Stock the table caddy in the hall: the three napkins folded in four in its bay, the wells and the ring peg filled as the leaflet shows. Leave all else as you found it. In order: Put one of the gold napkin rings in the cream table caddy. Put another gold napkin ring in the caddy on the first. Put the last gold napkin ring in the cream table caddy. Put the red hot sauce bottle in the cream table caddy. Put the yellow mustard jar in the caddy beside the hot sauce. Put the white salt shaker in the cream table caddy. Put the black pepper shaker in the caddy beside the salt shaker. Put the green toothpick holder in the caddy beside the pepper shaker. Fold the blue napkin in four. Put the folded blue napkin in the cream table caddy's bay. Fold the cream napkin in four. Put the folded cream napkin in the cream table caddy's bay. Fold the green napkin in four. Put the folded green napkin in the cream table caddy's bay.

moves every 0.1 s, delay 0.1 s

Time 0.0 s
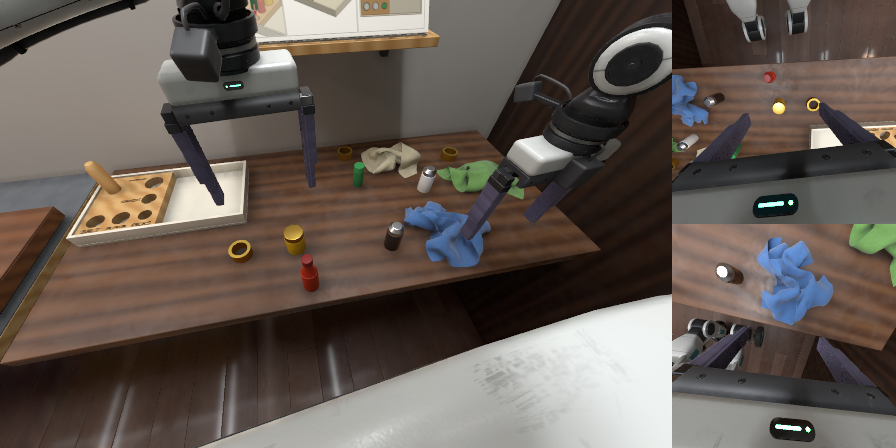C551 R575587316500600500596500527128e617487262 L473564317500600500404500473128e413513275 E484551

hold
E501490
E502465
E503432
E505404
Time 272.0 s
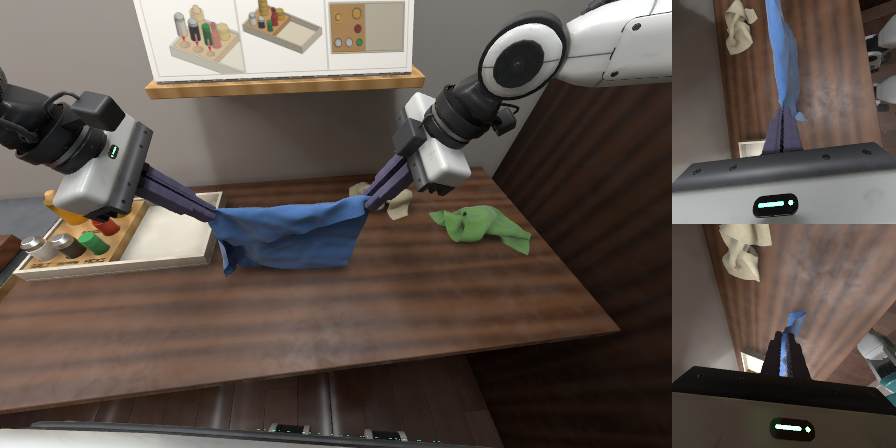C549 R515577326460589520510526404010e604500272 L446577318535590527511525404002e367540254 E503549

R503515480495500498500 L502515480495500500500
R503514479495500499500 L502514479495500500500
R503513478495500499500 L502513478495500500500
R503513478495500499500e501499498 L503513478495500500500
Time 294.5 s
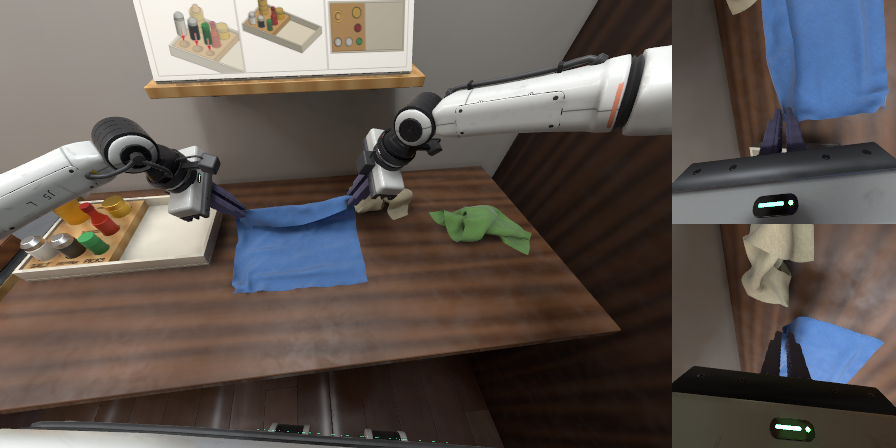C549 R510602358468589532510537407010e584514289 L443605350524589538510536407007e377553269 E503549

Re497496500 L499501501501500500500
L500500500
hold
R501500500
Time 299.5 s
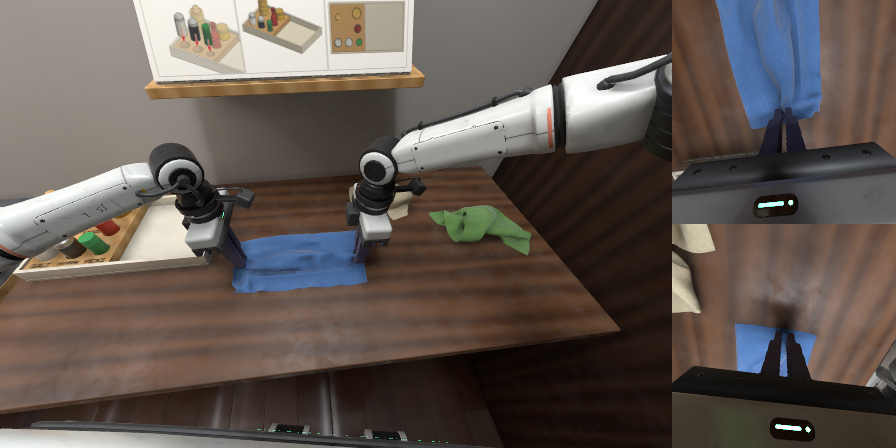C549 R513621328493600500511501401010e572515293 L445621324506600501511501401007e383556275 E503549

hold
hold
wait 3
R500501500
R500502500500500499500 L500501500500500501500
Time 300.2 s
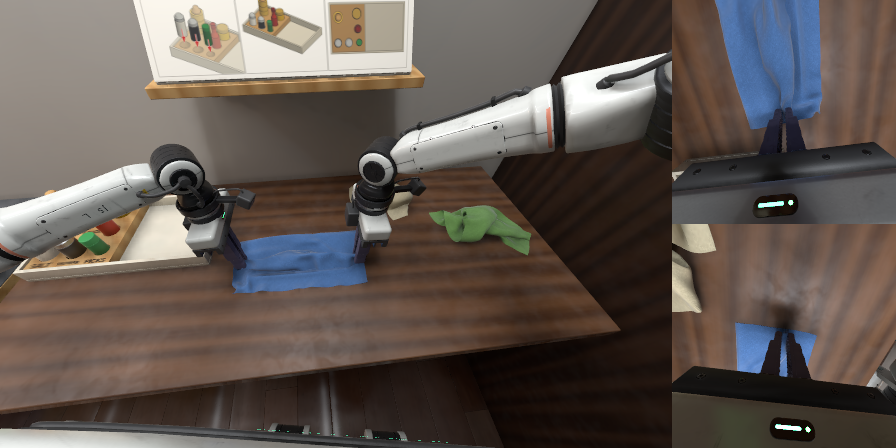C549 R513621327493600500511501401010e572515293 L445621324506600501511501401007e383557275 E503549

R501503500500500498500 L500503500
R501504500500500498500 L500504500499500502500
R500505500500500498500 L500505500499500502500
R500504500500500497500 L500504501500500502500
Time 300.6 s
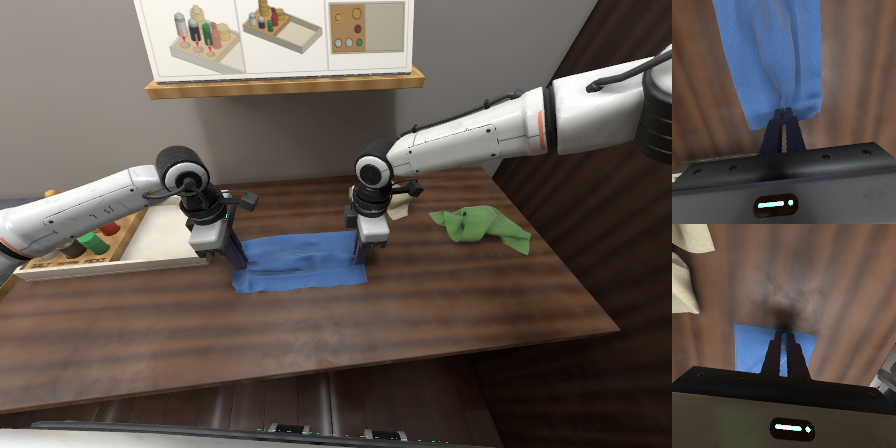C549 R513623327496600500511500401010e570516293 L445623324504600500511500401007e384557276 E503549

R500503500 L500503500500500502500
R500502500500501499500 L500502500
hold
hold
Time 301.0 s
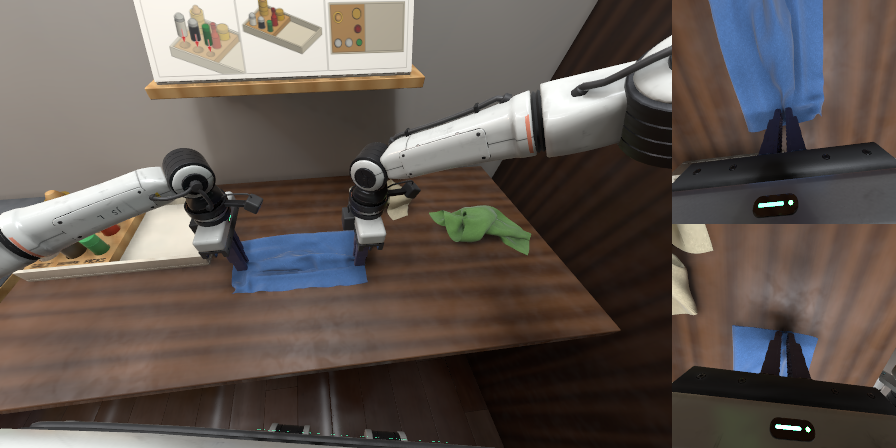C549 R514624327498600500510500400010e569516294 L445624324502600500511500401007e385558277 E503549

hold
R500500499500500500510 L500501498500500500507
R500500498 L500500497500500500513
R500500497 L500500496
R500500497500499500515 L501501496499500500519
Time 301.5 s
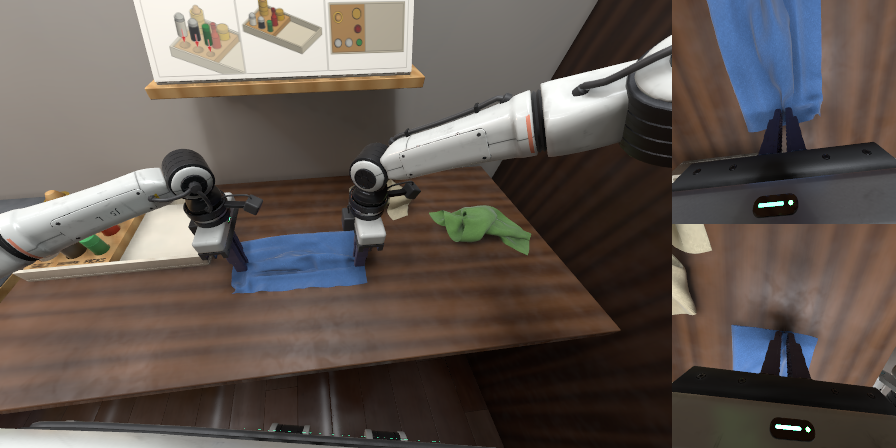C549 R514624327498600500510500400012e569516294 L445623323502600501510500401007e385558276 E503549

R501500497 L501501497
R501500497500500500506 L500500497500500500507
R500500497 L500500496
R500500497500500500505 L500500497500500500506
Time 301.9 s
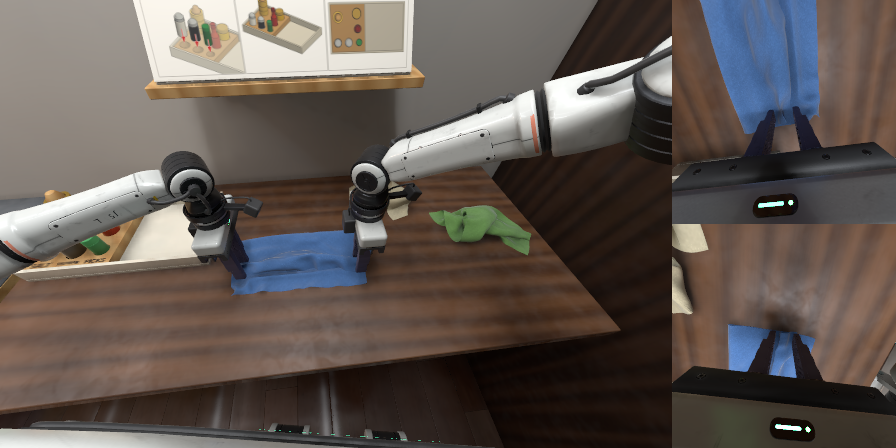C549 R514624325498600500510500401031e569516293 L445624322502600500511500401033e384558276 E503549

R500500497 L500500497
R501500498500500500505 L500500496500500500506
R500500498 L501500496
R500501497500500500505 L501500497500500500506
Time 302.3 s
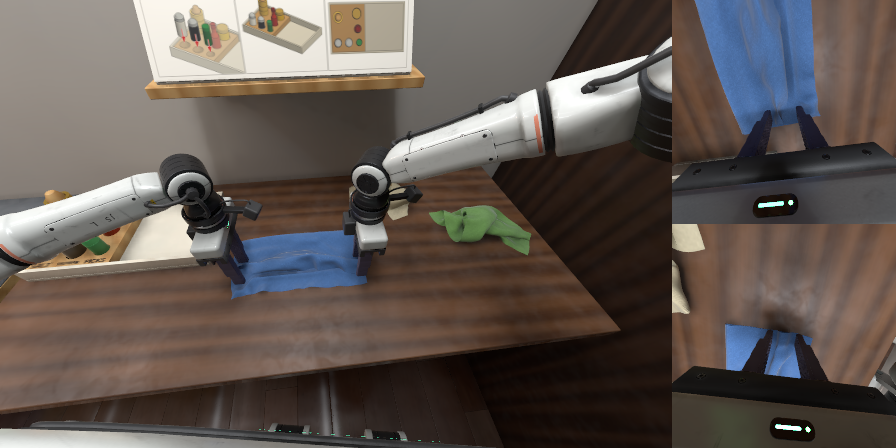C549 R514624324498600500510500401041e570515293 L445624320502600500510500401045e383558275 E503549

R500501497 L500500497
R501500497500500500506 L500500497500500500507
R501500496 L501500497
R500500497 L501500497
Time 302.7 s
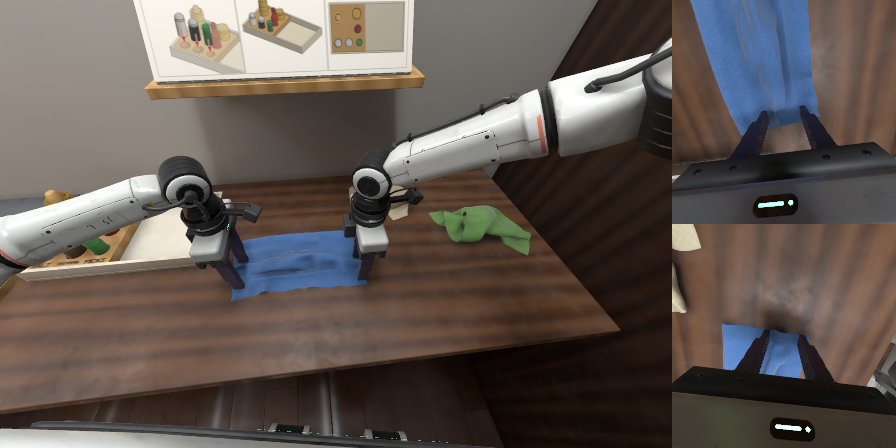C549 R514624323498600500510500401052e570514293 L445624319502600500511500401058e383558274 E503549

hold
L500500499
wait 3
R500497500 L500497500
R500493499 L500494500
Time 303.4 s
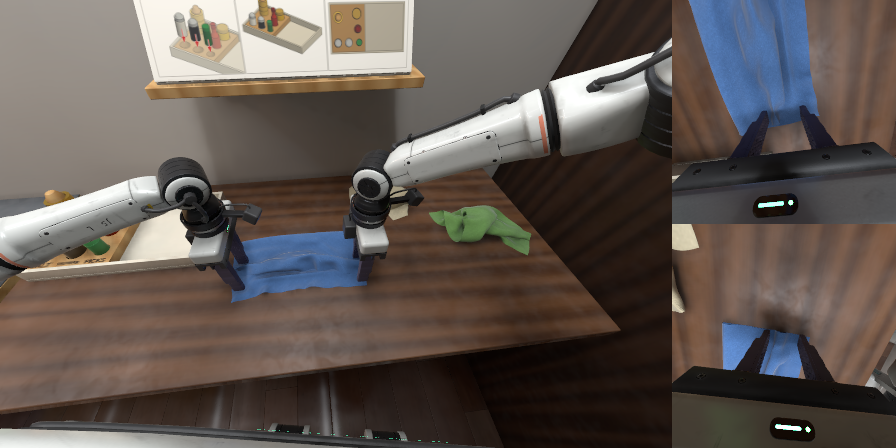C549 R514624322498600500510500401052e570514293 L445624318502600500510500401058e383558274 E503549

R500488499 L500489500
R499484500500500501500 L500484500501500499500
R498481500501500503500 L501481501502500498500
R498480500502500503500e508484493 L501480501502500497500
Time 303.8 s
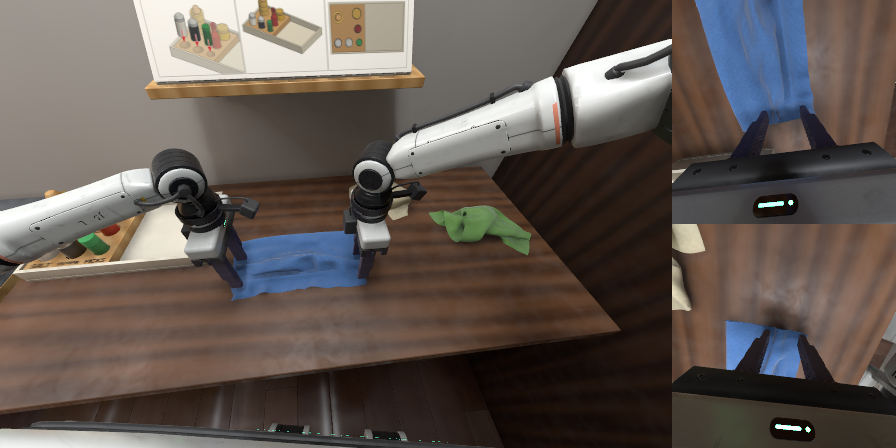C549 R514619322497600500510500401052e572512292 L445619318503600501510501401058e382556274 E503549

R498480500502500503500 L501480502502500497500
R497482500502500503500 L502482501502500497500
R498487500501500503500 L501487501502500498500
R499492499501500502500 L501492501
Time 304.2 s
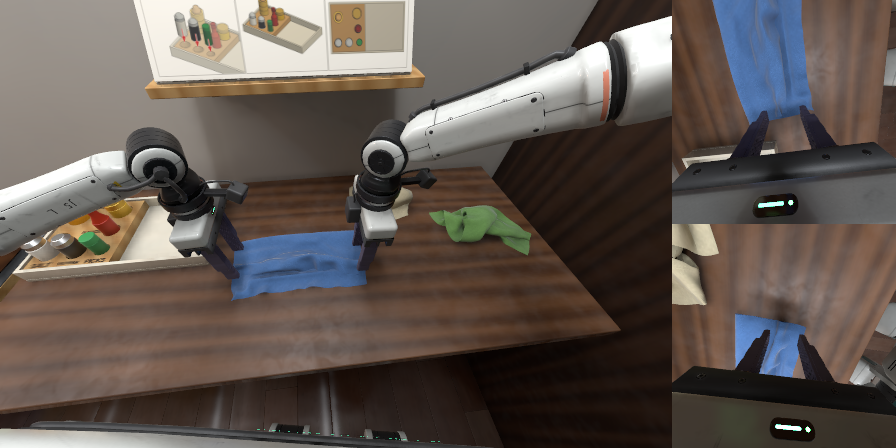C549 R513610322493600504510504401052e575506289 L446610319507600504511504401058e380553273 E503549

hold
R500499500 L500499500
hold
L500500500
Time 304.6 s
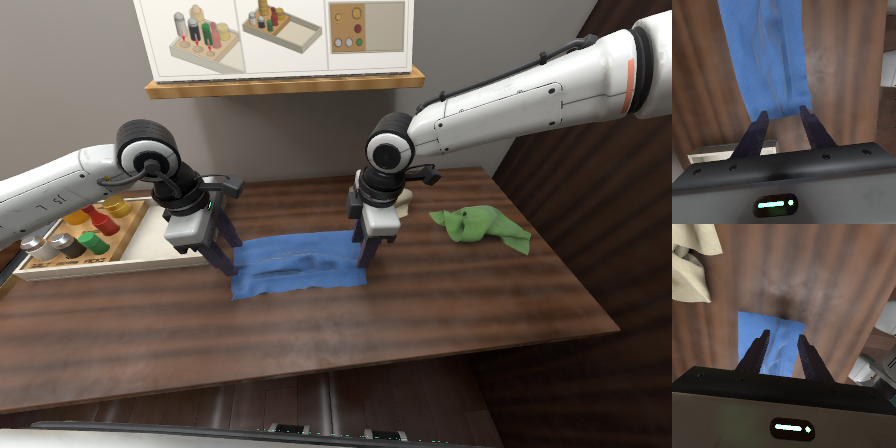C549 R513608322491599505510505401052e577504288 L446608319508600505511505401058e380552273 E503549

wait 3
R500501503500500500497 L499501502501500499496
R500502507500500500495 L498502505501500500492
R499502512501500500500 L497502510501500500500
R499503517502500500500 L497503513502500500488
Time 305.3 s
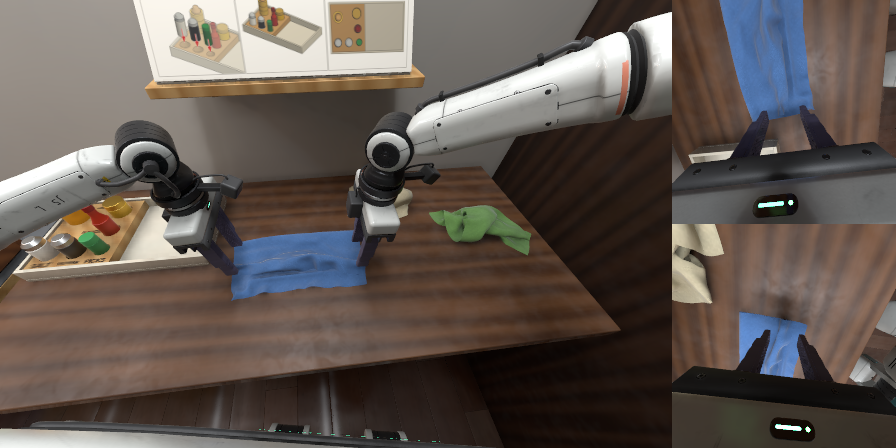C549 R513608323491599504510505401047e577505289 L446608320508599506511505401058e380552273 E503549

R499504519502500501500 L495504515503500500500
R499505520502499501495 L495505516502500500496
R499505522502500500500 L495505517502500500500
R499505522502500500500 L495505517503500500500
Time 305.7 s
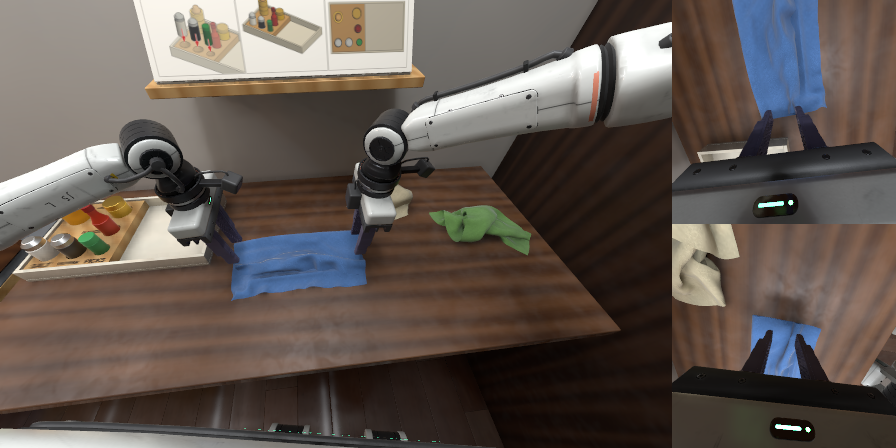C549 R512610331490599507511508401042e575509290 L444610326508599509510508401042e380553273 E503549

R499505521502500500500e492508504 L494505516
R499506520502500500500e491508504 L495506516502500501500
R499509519e491510504 L496508515501500501500
R499511517500500499500e489514505 L497510514499500501500
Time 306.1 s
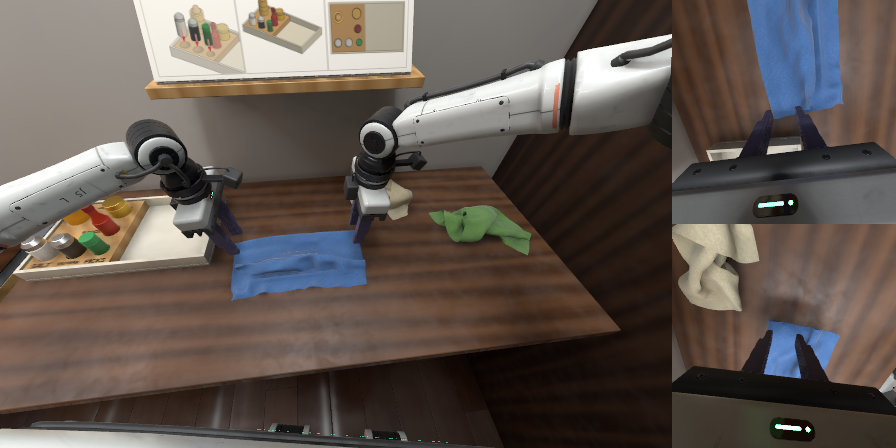C549 R512613342490599509511510401042e571515293 L442613334507599512510511401042e382554275 E503549

R499513515498500498500 L497513512498500501500
R499515512497500498500 L498515510497500501500
R499516508496500498500 L499516506495500501500
R499515505495500497500 L500515503494500502500
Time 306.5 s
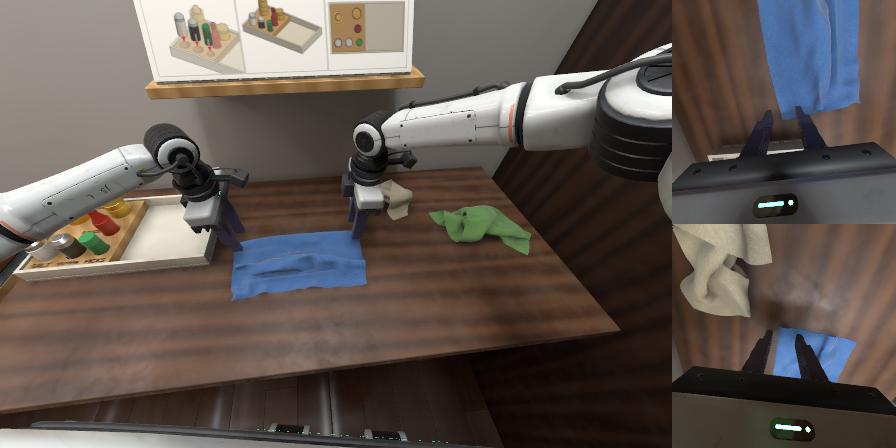C549 R512618347493600506511507401042e566521295 L440618339506599509510508401042e385556278 E503549

R500512502496500497500 L499512502495500502500
R500508500497500498500 L499508501497499501500
hold
R500501500 L500501499
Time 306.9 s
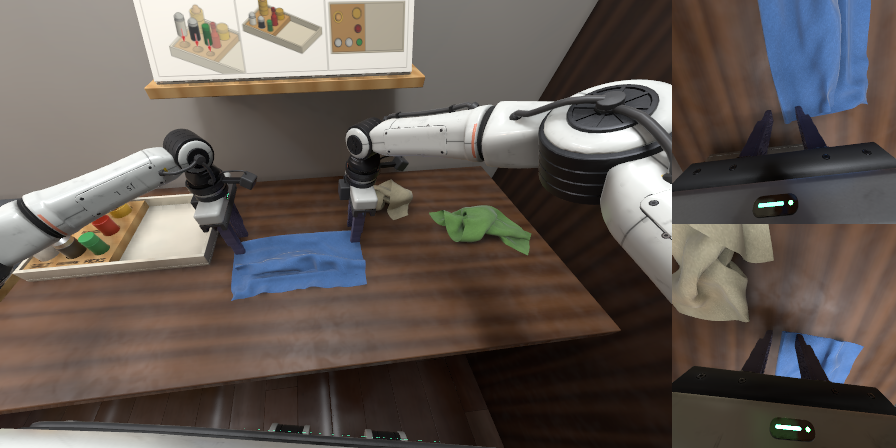C549 R511624348496600499511499401042e560529296 L440624340504600501511501401042e390557281 E503549

hold
hold
hold
R500501499500500500494 L500501499500500500494
R500501498500500500489 L500501498500500500489
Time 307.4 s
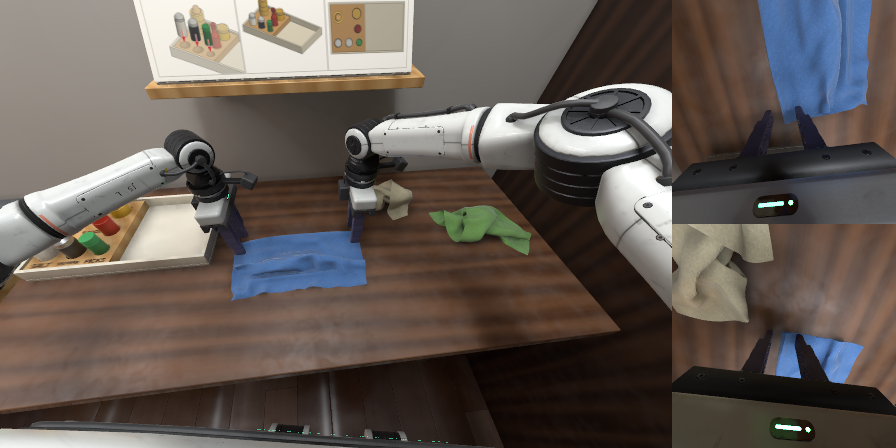C549 R511624349496600499511499401042e559529296 L440624340504600501511501401042e390557281 E503549

R500501497 L500501497
R501501497500500500494 L500501497500500500489
R501501497 L501501497
R500501498500500500494 L501501497500500500495
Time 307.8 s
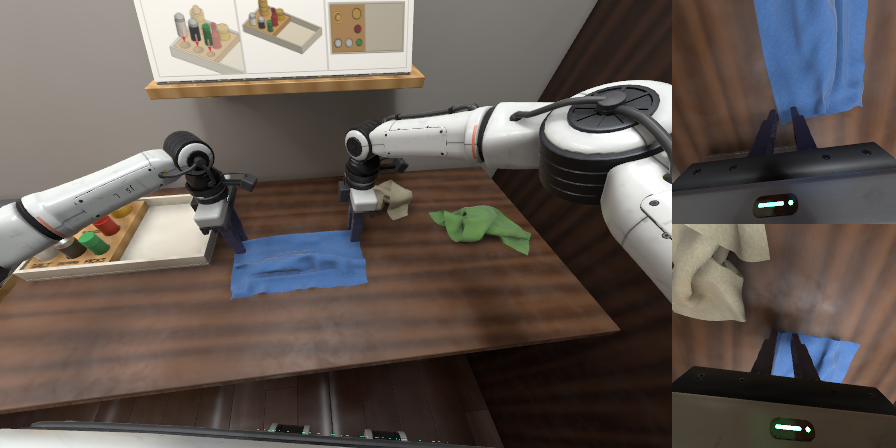C549 R512624347497600499511499401026e560528296 L441624338504600501511501401026e389557281 E503549

R500501498 L500501497
R500501497500500500495 L500501497500500500495
R501501497 L500501497
R501501497500501500495 L501501497500500500494
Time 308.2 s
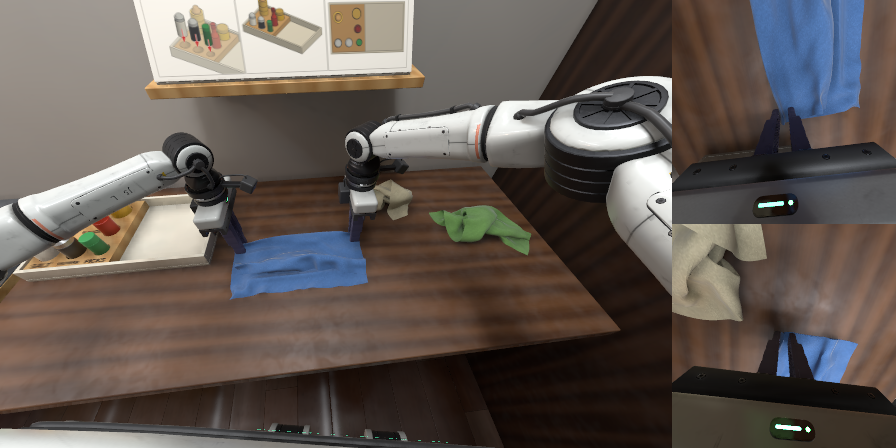C549 R512624346497600499511499401015e561527296 L441624337504600501511501401016e388557280 E503549

R500502497 L501501497
R500502497500500500497 L500501497500500500497
R501502496 L500501497
R501502497 L500501497499500500495
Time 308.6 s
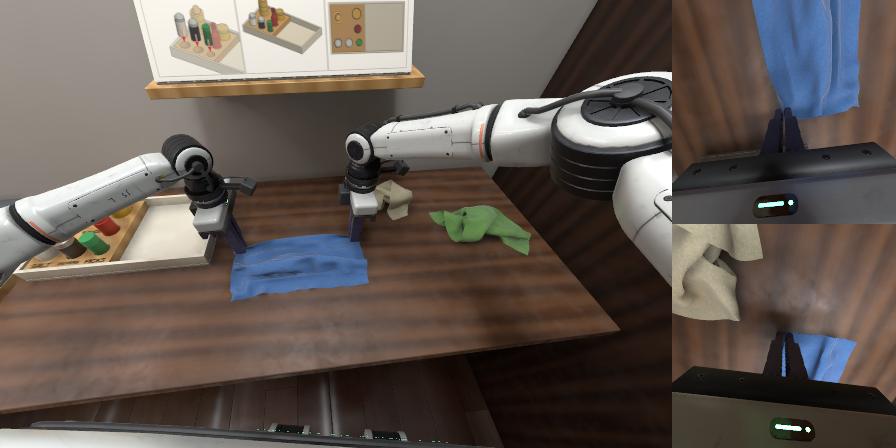C549 R512624345497600499510500401006e562527296 L441624336504600501511501401005e388558279 E503549

R501502497 L500502497
R500502497 L500501498500500500500
R500502498 L500501498
hold
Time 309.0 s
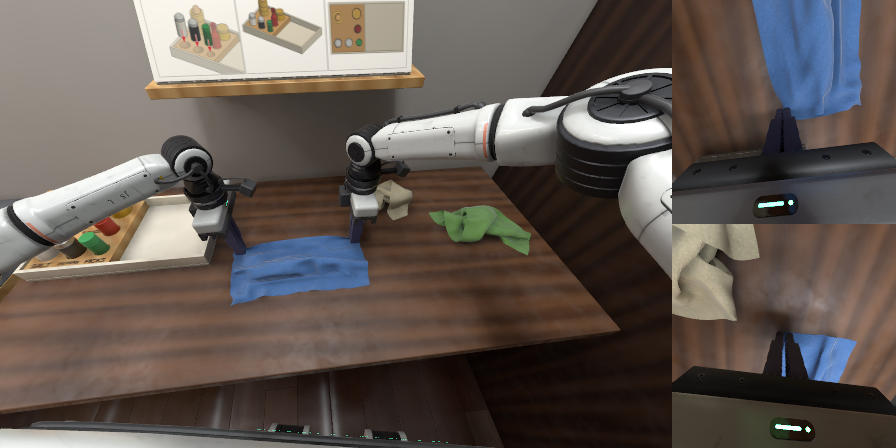C549 R512624344497600499510500401006e563526296 L441624335504600501511501401002e387558279 E503549

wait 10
R501501499
R501499499501500501500 L500499500
R501497499501500501495 L500497499501500499500
R500494499501500501500e503490498 L500494499502500499500
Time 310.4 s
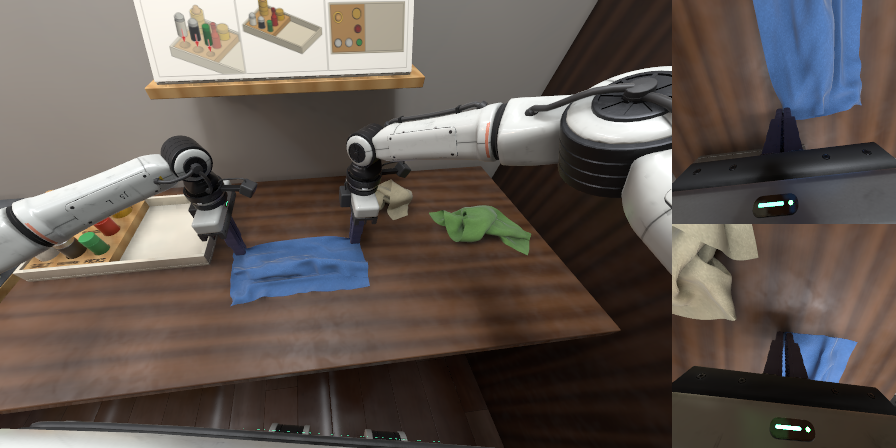C549 R512624343496600500510500401005e564525295 L441623334504600501511501401002e387557278 E503549

R500493498502500501500e504488498 L500493499
R500493498502500501500 L500493499501500500500
R500495499 L500495500501500500500
R500497500 L500497500
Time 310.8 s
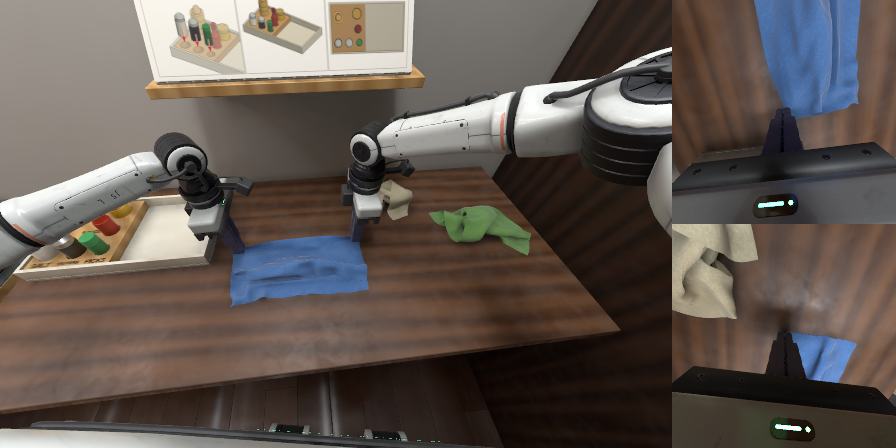C549 R512621343495600502511503401002e566521295 L441621334505600503511502401002e386557278 E503549

hold
hold
hold
R500497498501500501500 L500497498501500499500
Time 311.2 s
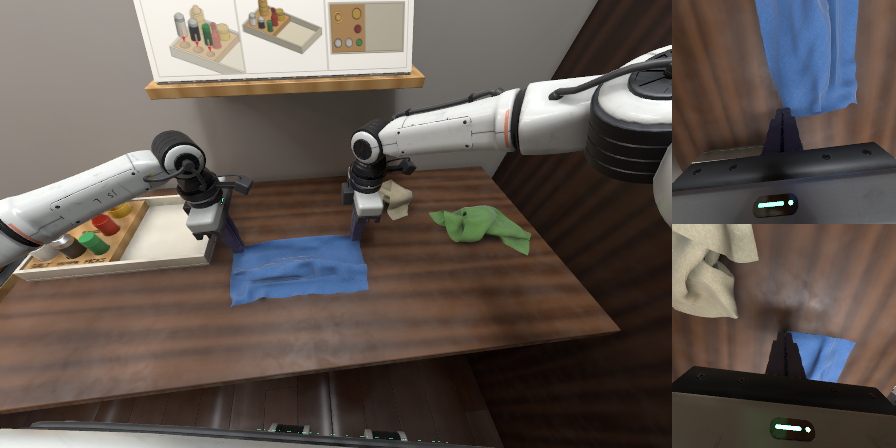C549 R512620343495600502510503401002e566521295 L441620334505600503511503401002e385556278 E503549

R500493495 L500493496502500498500
R501487492501499502500 L500488493502500498500
R501483489502499504500 L501484490502501497500
R502480487502500505500 L502480488502501496500
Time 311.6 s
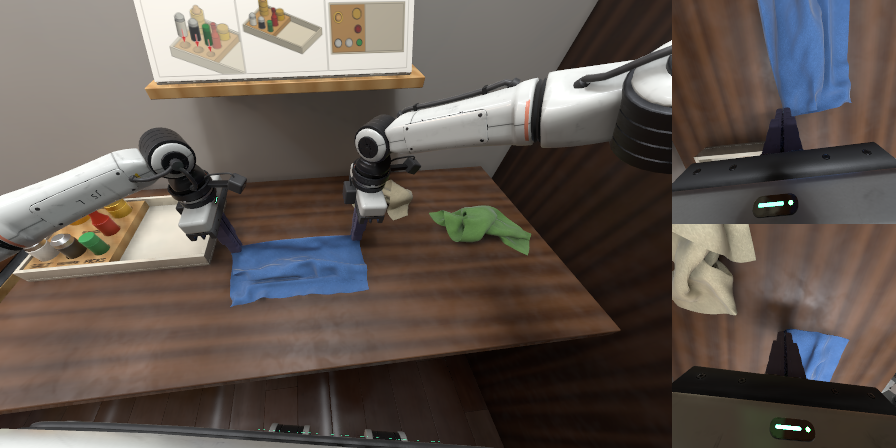C549 R513616340492600504511505401002e569518294 L441616332507600506510505401002e383555275 E503549

R502479486501500504500 L501479487502500496500
R501478486501500504500 L501479487503500496500
R501478486501500504500 L502478487503500496500
R502479485501499504500e517482488 L502479486502500496500
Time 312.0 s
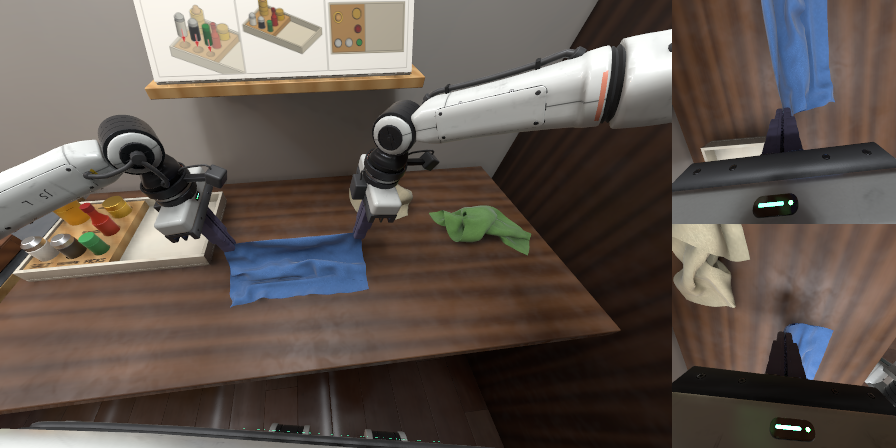C549 R513607334485599508510509401002e578510290 L442607326514598511510509401002e377552270 E503549

R502479484500499504500e517484488 L502479485501501496500
R502480482499500504500 L502480483500501497500
R502481482499500503500 L502481482499500497500
R502482481498499503500 L502481482498500496500
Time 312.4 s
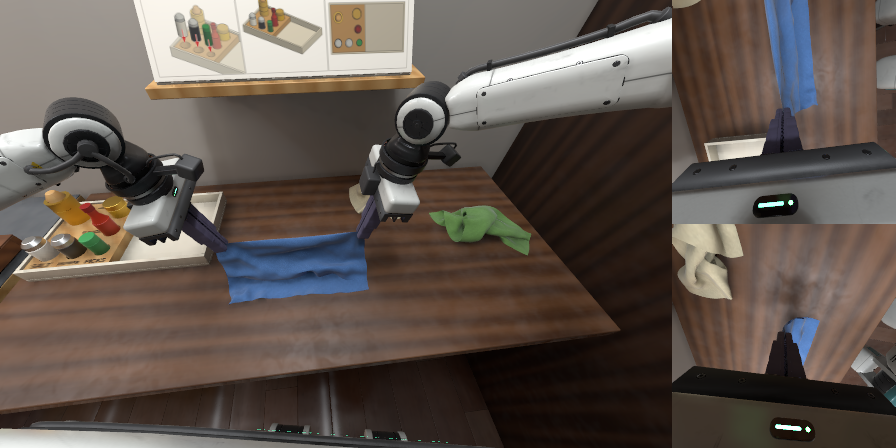C549 R514598326479597508510510401002e586504285 L442598319519597512510511401002e373548265 E503549

R502482481498499503500 L501481482498500496500
R503481481498500503500 L502482481499500497500
R503481481498500503500 L502482480499501497500
R502481481498500503500 L502481481499501497500
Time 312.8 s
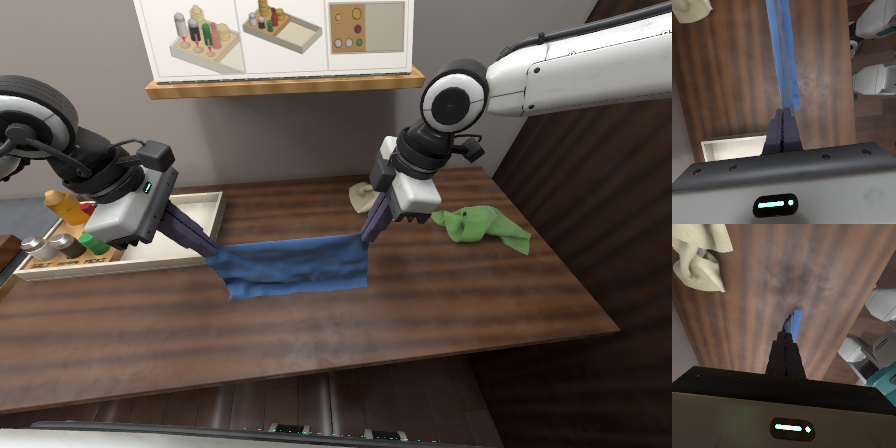C549 R515589318474596506510509401002e593500279 L443589310524596511511508401002e370544260 E503549

R502482481498499503500 L502481482499500497500
R502483482498499502500e511493488 L502483483499500497500
R502485484498500502500e509493489 L502485484498501497500
R501488489498500502500e507496492 L501488488
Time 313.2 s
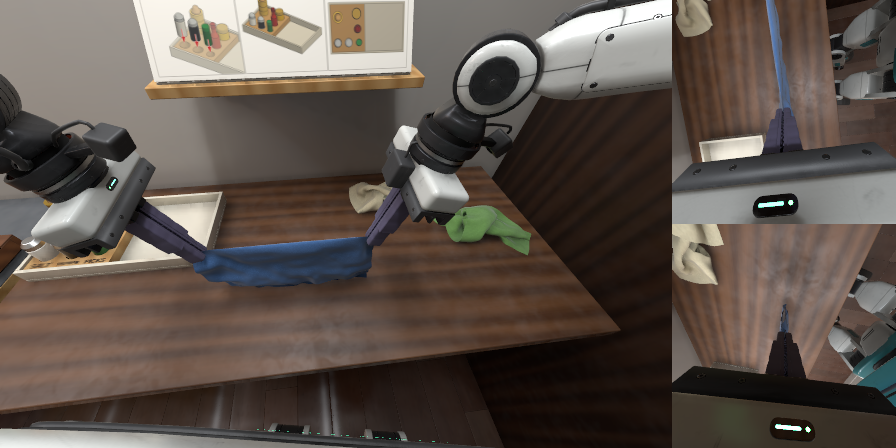C549 R516581310470595504511507401002e599497274 L444581302529595510511507401002e367541255 E503549

R501493493 L501493493499500498500
R501497497 L500497497
R500499499 L499499499500500500500
hold
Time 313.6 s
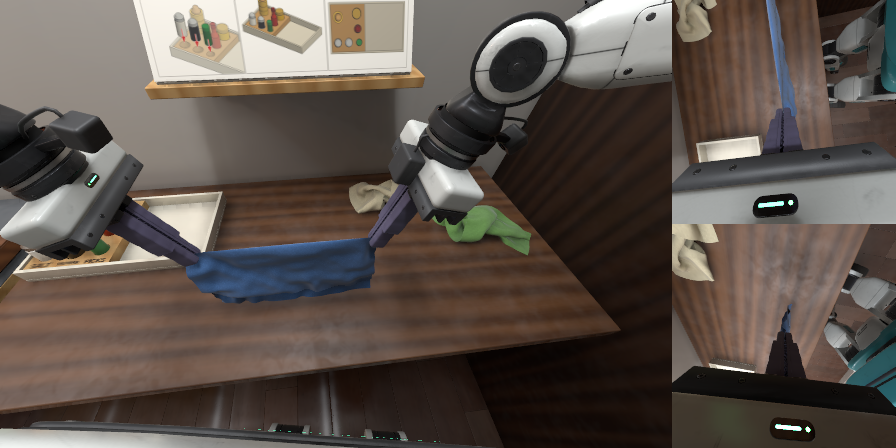C549 R516578307469595502511506401002e601496271 L444578299531595508510505401002e366539252 E503549

hold
hold
hold
hold
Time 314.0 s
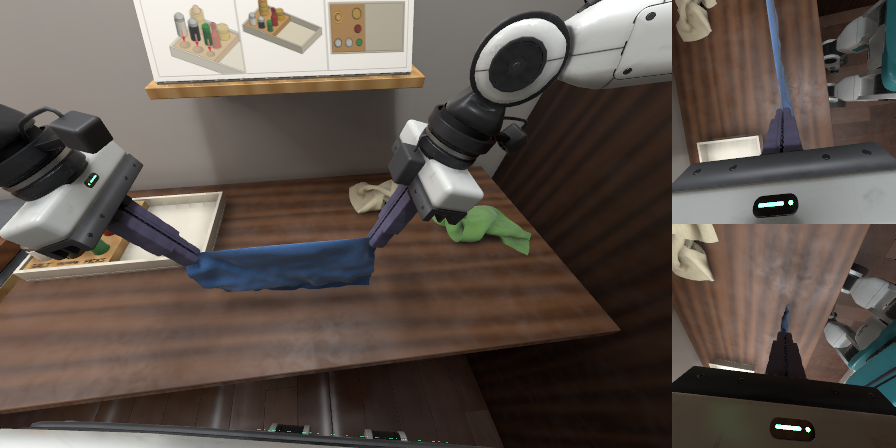C549 R516578307469595502511506401002e601496271 L444578300530595508510506401002e366539252 E503549

hold
hold
hold
hold
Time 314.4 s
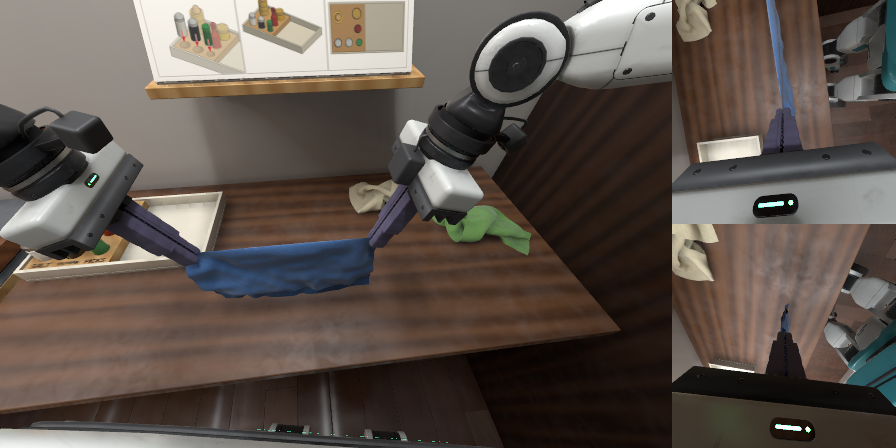C549 R516578307469595502511506401002e601496271 L444578300530595508510506401002e366539253 E503549

hold
hold
hold
hold
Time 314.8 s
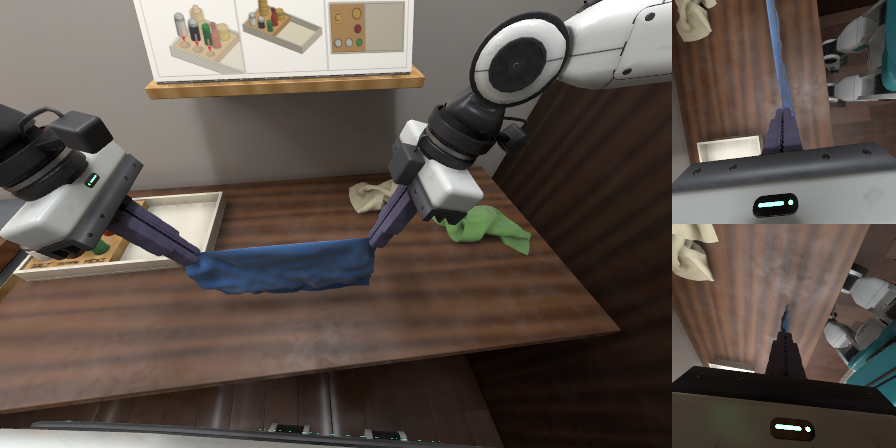C549 R516578307469595502511506401002e601496271 L444578300530595508510506401002e366539253 E503549

hold
hold
hold
R498501500 L498502500
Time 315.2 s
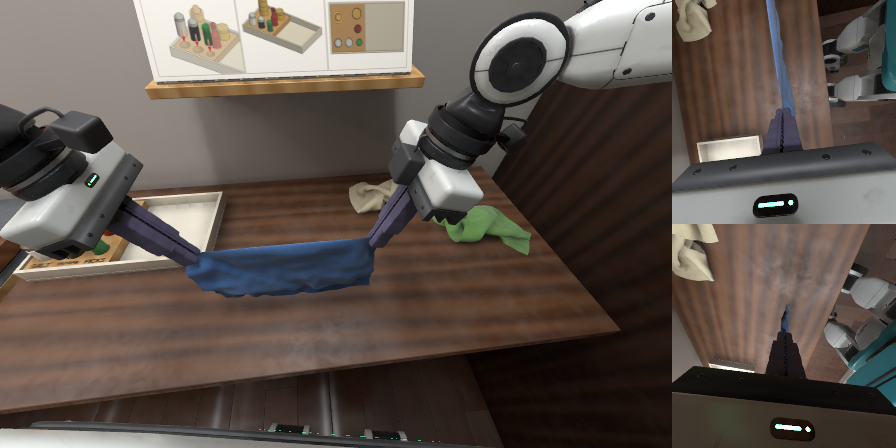C549 R516578307469595502511506401002e601496271 L444578300530595508510506401002e366539253 E503549

R495504500 L496504500
R491507500 L492506500501500501500
R489509501501500499500 L489509500
R488511502 L489511501501500501500
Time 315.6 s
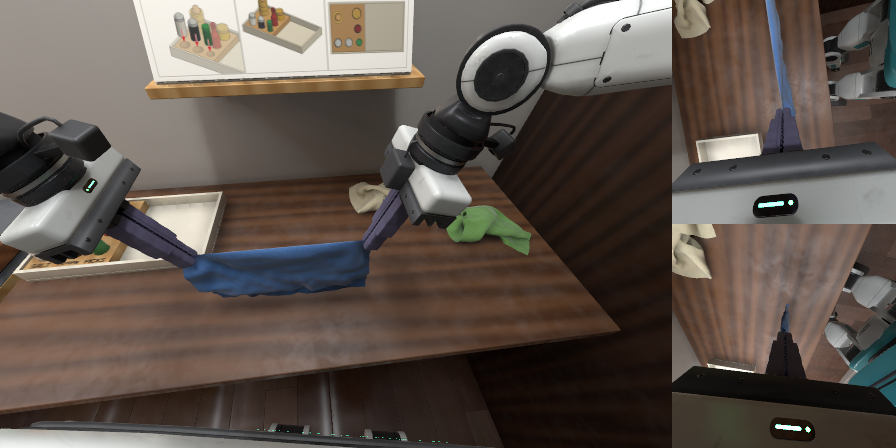C549 R513580307469595502511506401002e599496273 L442580300530595509510506401002e365539250 E503549

R488512502501501499500 L489512503501500501500
R491514505502501499500 L492514505501499502500
R494515508502500499500 L495515508502499502500
R497515511502500499500 L498515511502500502500
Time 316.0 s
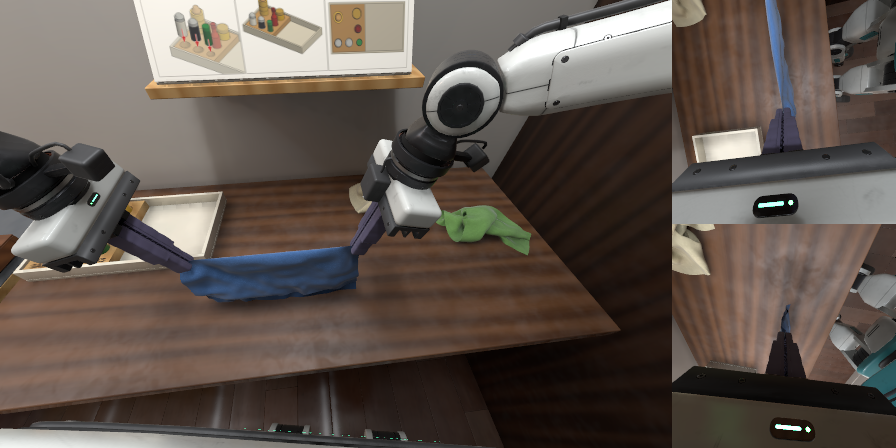C549 R508587309471596505510508401002e592497278 L437587302527596511511508401002e364538246 E503549

R498514513502500498500 L499514513501500503500
R498513514502500498500 L498513514501500503500
R498513514502500498500 L498514515502500502500
R499513515502500498500 L498513515502499502500
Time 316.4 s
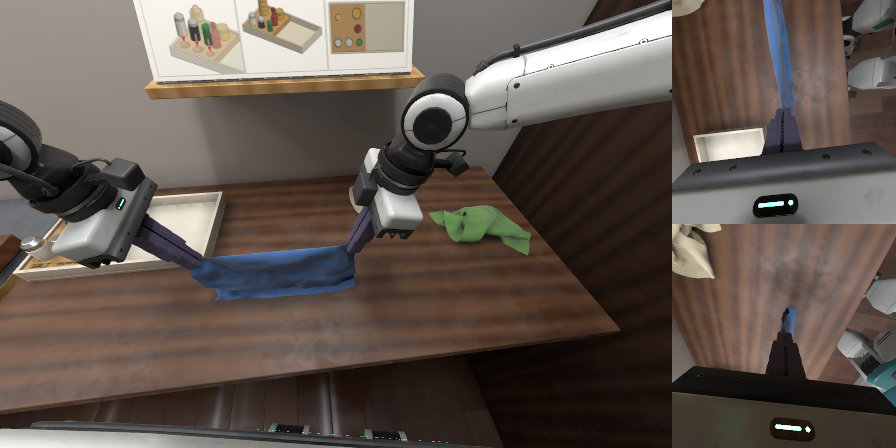C549 R508593315474596507511510401002e589498281 L437593307524596512510510401002e365541249 E503549

R499513515502501499500 L498513514501499502500
R498513515502501499500e489504506 L498513515501500502500
R498513515502500498500e487504506 L499513515502500502500e505504508
R498513515502500498500 L498513514502500503500e504503509
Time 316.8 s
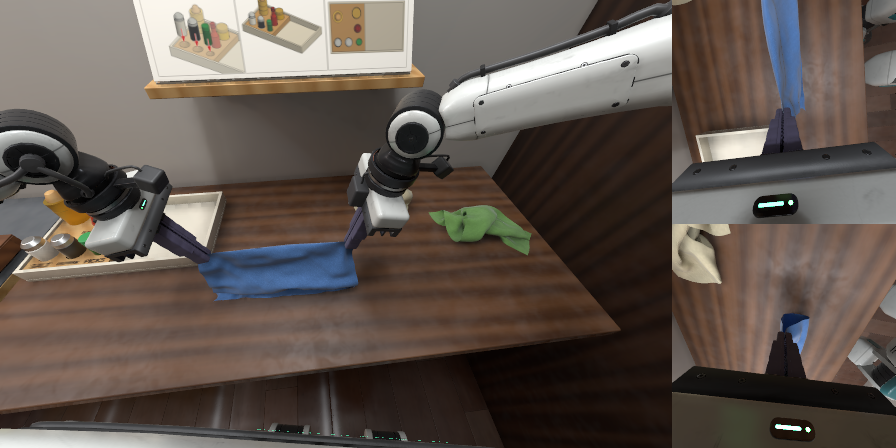C549 R507598321476597509510512401002e585501284 L436598314521597514510512401002e367544253 E503549

R499513515502500498500 L498512515
R499513514502500498500 L499513515501499502500
R498513514501501498500 L498514515501499503500
R498513515501501498500 L498513515
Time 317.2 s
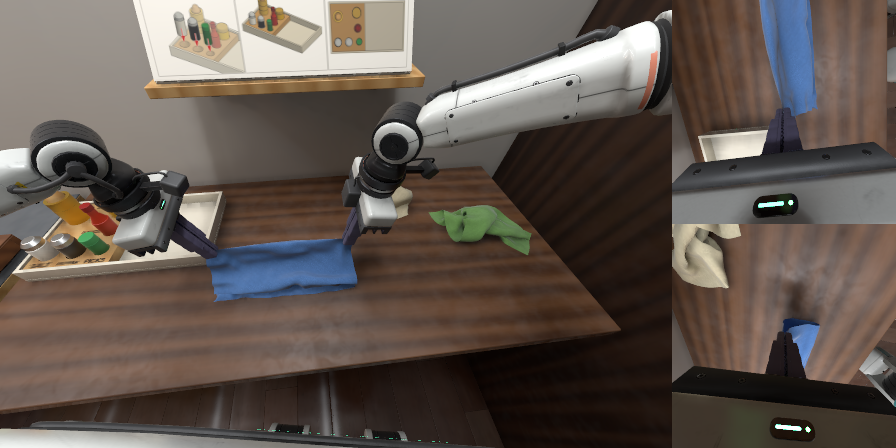C549 R506604328479597511511514402002e580504287 L436604320517597515511514402002e369546258 E503549

R498513515501500498500 L499513514501500502500
R499514514502500498500 L499513514501500503500
R499514514502501497500 L498513514501499503500
R498513514 L498513514500499503500
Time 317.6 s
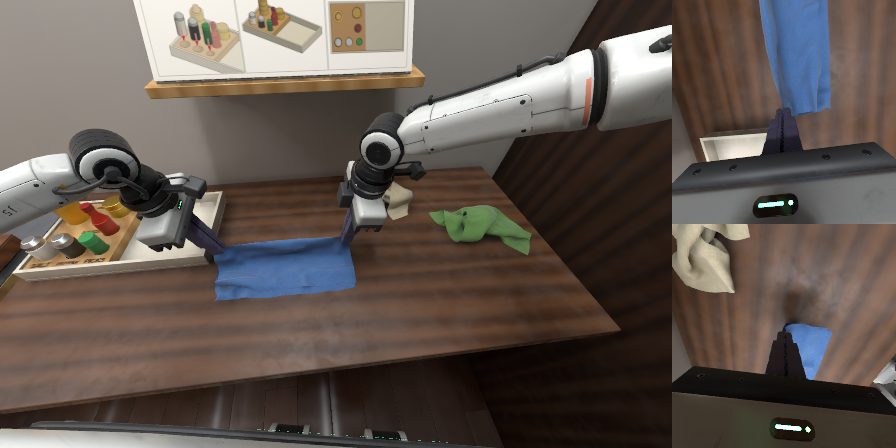C549 R506611334483598513510515402002e575509290 L435610327514598516510515402002e372550262 E503549

R498513514501500498500 L498513514500500503500
R499513514501500497500 L499513514
R498514513501500497500 L499514513501499502500
R498514511500501497500e485510504 L499514511500499503500
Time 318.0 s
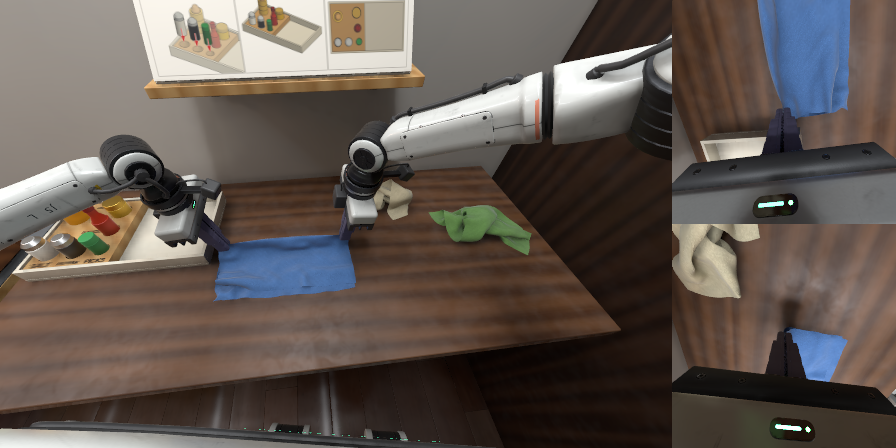C549 R505616340487598513511515402002e569515293 L434616333510598516510515402002e376553267 E503549

R499513509500501497500e486508503 L499513509499500503500
R500510506500500498500e491507502 L499511505499500503500
R500507503500500499500 L499507503
R500503501 L500503501
